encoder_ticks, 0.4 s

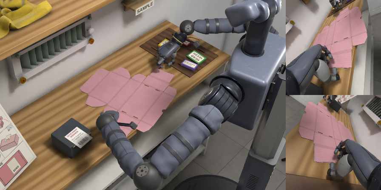R joints 29 60 -44 103 91 -50 -45, 477 -232 892, 5 11 -99, 42 90 12, 18, tips 16 24 106, 17 70 108, 6 43 74, -10 41 66, -21 39 60. L joints 31 63 -49 105 93 -46 -44, 472 236 893, 6 -10 -99, -43 90 -12, 18, tips 17 -24 106, 17 -70 107, 6 -43 74, -10 -40 66, -21 -39 60. Torso joints 757. Base. Camera -165 1223 2268, 33 -63 -70, -87 -50 5
2373,2731,1545,3218,3088,1479,1535,18,16,24,106,17,70,108,6,43,74,-10,41,66,-21,39,60,2403,2766,1486,3237,3101,1524,1549,18,17,-24,106,17,-70,107,6,-43,74,-10,-40,66,-21,-39,60,757,0,0,2048

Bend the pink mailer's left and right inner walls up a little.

2372,2725,1541,3213,3081,1478,1535,18,17,23,106,17,70,108,6,44,75,-10,41,66,-21,39,60,2401,2759,1485,3228,3102,1523,1544,18,17,-24,106,17,-70,108,6,-43,74,-10,-41,66,-22,-39,60,757,0,0,2048
